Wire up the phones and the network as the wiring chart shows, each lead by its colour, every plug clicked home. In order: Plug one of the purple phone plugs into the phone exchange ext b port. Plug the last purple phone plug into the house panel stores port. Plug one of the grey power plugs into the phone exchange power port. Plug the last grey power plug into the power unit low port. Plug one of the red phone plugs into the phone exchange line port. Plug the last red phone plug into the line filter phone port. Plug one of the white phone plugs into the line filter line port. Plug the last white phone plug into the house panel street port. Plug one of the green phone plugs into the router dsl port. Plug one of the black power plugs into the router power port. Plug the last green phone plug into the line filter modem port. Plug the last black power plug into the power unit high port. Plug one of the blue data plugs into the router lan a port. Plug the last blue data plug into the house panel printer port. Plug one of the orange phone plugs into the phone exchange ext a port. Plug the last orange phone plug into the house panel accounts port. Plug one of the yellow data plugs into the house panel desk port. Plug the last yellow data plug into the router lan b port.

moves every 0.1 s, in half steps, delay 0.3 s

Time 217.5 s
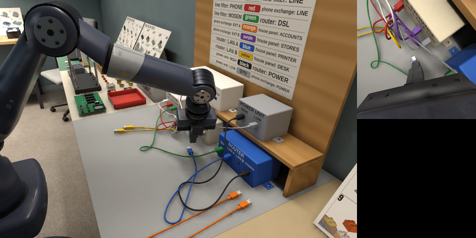C528 R512606416496593537599500512000e440516380

hold
hold
R496504499500496500500
R494510498500492500500
R495518496500488500500
R495524496500486500500
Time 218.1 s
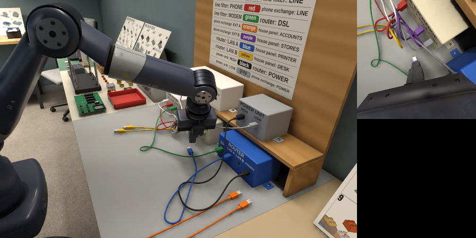C528 R512606416494593537599500515000e440517380

R495526496
R497522497500496500524
R498512499
hold
R498498499
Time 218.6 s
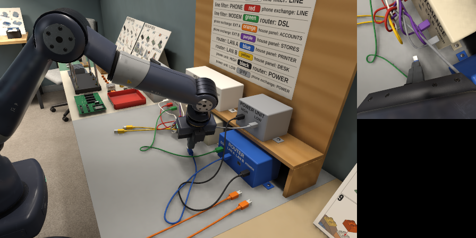C528 R511612415491593536597500524000e443519381

hold
hold
hold
R498504499
R498510499
R500512500
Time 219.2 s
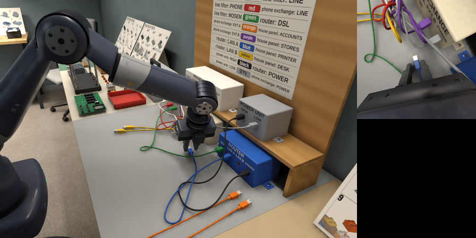C528 R511613415490593536597500524024e443520381

R501510498
hold
hold
R498500499500500500476
hold
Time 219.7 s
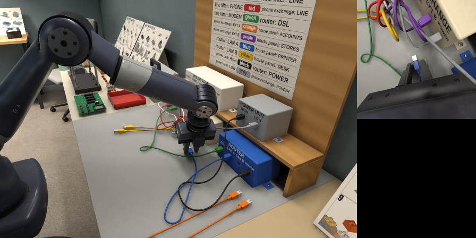C528 R511616415490593536597500524024e444521381

R498498499
hold
R498498499
hold
hold
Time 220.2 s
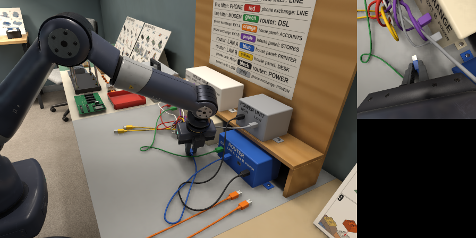C528 R511616415490593536597500524013e445521381

hold
hold
R496498499
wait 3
R496480493500504500500
R493460488500510500500
R492444483501514498500
R492438483500518500500
R493442489500522500500
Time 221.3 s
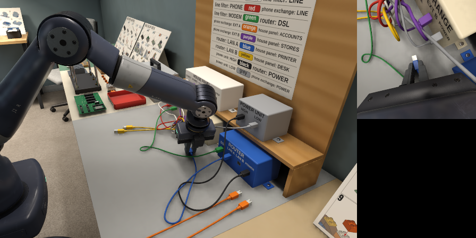C528 R510614415491593536597501523013e444520381

R495452496500526500500
R498460501500530500500
R499464504500530500500
R499466504500530500500
R499468504500530500500
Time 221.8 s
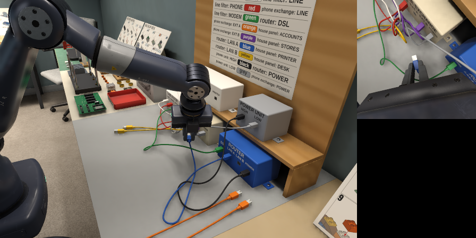C528 R509599412499593538600500502013e433510378

R498468506500530500500
R500468508500530500500
R502472509500528500500
R502476509500526500500
R501478511500526500500
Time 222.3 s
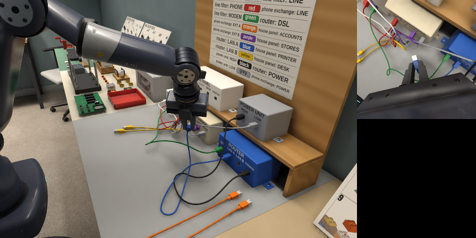C528 R509591413509593537597500476013e427506378

R502478513501526498500
R502480515501524498500
R504482516500522500500
R503484518500522500500
R505486518501520498500
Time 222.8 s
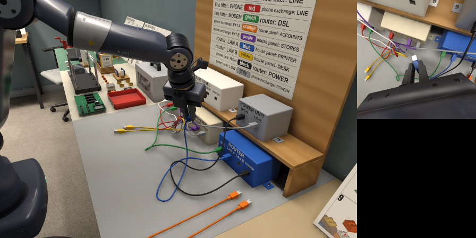C528 R509584417519592533586500449013e421502379

R504488520502520499500
R505490518502520501500
R504490520500518500500
R504492520501518498500
R506490521501518498500
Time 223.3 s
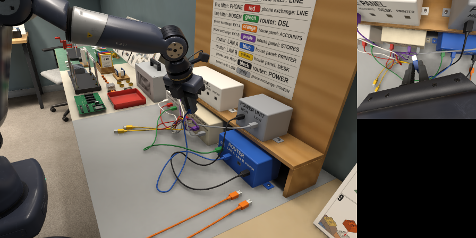C528 R511581422526592529574500433013e420502382

R506490521501518498500
R504490520501518498500
R504490520502518499500
R508492521502518501500
R512496522500518500500
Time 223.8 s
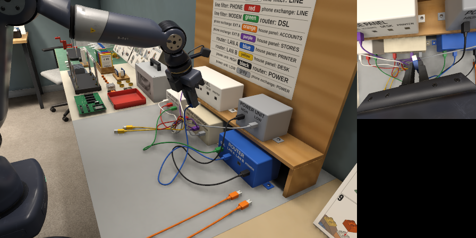C528 R513579427531592525563500422013e419502385

R516502524500516500500
R520506525501514498500
R522508523501510498500
R521508519500506500500
R512506508
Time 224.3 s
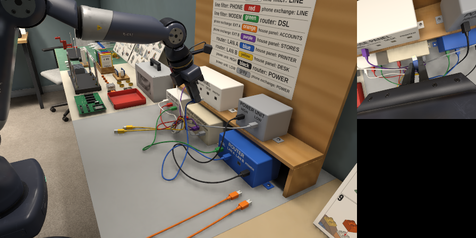C528 R516578434535592520548500412013e422505390

hold
R498498499
hold
hold
R502498499
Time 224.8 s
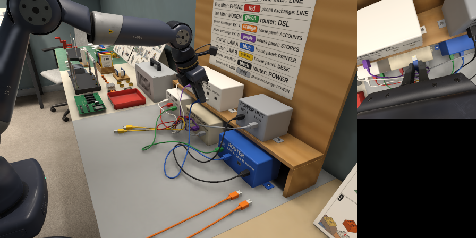C528 R520580438536592518545500410013e425508392

R508498500
R510498501
R508498500
R508498500501502498500
R508498500
R508500502
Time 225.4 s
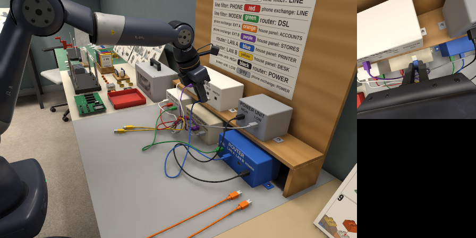C528 R522580438536592518545500411013e427509392

R508500502
R510498503
R510496503
R508498502
R508498502
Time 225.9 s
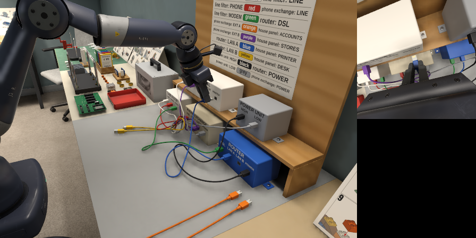C528 R524580439537591518544500410013e429510393

R508498502
R508498502
R507498504
R509496505
R509496505
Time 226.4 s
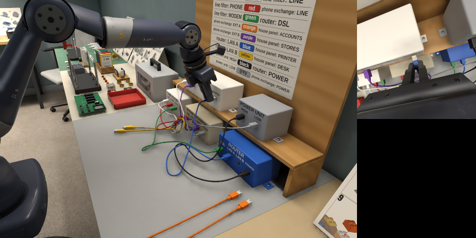C528 R527580440537591518544500410013e431512394

R511496505
R513496506
R515496506503500497500
R517498507
R517496507
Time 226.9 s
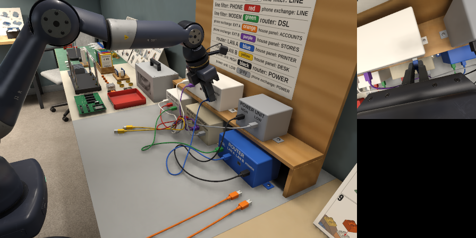C528 R528580441536592517544500410013e433514395

hold
hold
hold
R513498506
R509498505
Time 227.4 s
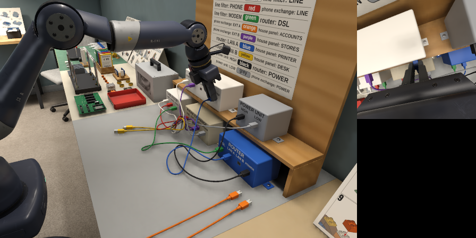C528 R530580442534592517544500410013e435516396

R506498502
R500498500
R497498497
R495496496
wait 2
R497496497500500500512
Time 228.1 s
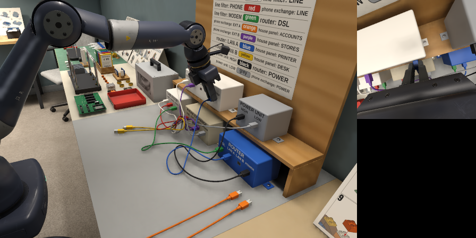C528 R530580442536591518544500410013e433515395

hold
hold
hold
R496496499
R491480495
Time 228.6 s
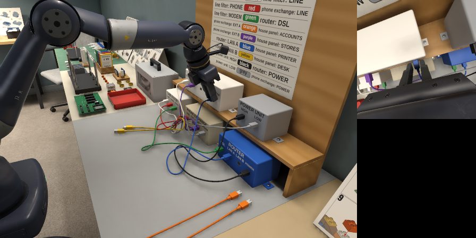C528 R529580441537591518544500410025e433514395

R488464486
R491456462500498500497
R496462436
R504480416499500502497
R511500405499500502493
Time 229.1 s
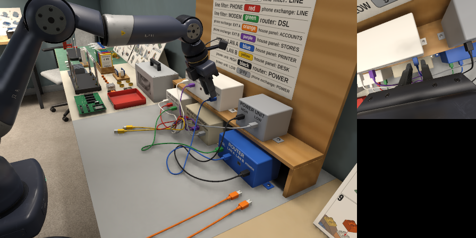C528 R528575439537591519544500410023e431512394

R513508400499498502500
R513506400499498502497
R514506398
R515506400500500500497
R515506402498498501500
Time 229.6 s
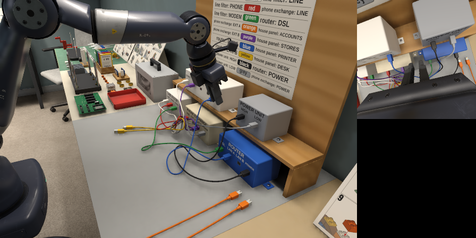C528 R531573413535592519546501411012e430508382

R513508400
R515508402
R515508402500500500493
R514516404499498502500
R511532415
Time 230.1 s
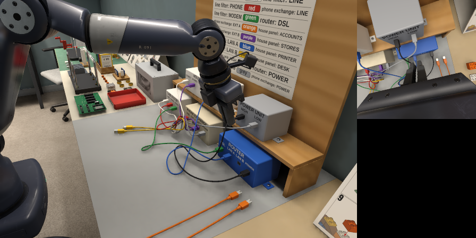C528 R535575386534592518547500411008e433509371

R505560447
R501586475
R500590494
R498582499
R498562501
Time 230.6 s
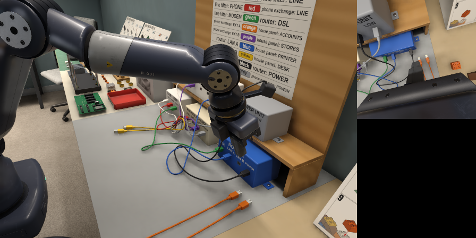C528 R538586368533593519547501412000e437513364

R498540499
R500518500
hold
hold
hold
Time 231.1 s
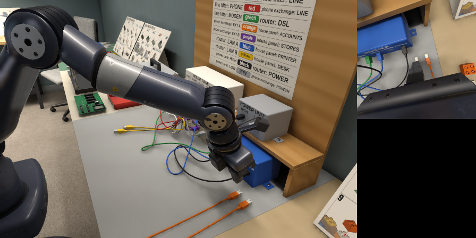C528 R538603367533593518547500412000e442517363

hold
R494510498
R492522500500498500500
R492530500
R494532498500498500500
R496528499
R496524499500500500525
